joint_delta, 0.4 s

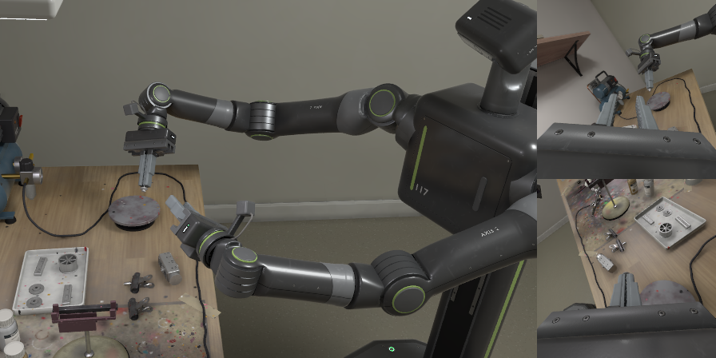R joints 32 61 67 98 -86 141, 600 -482 140, 45 61 -65, 61 -74 -28, 1. L joints 67 -13 41 89 -67 -116, 650 -227 238, -3 -100 3, -77 0 -64, 30. Torso joints 597. Camera 1089 580 858, -53 -67 -51, -81 58 8

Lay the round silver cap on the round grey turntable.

R393532556402641469499 L501501496502500498500
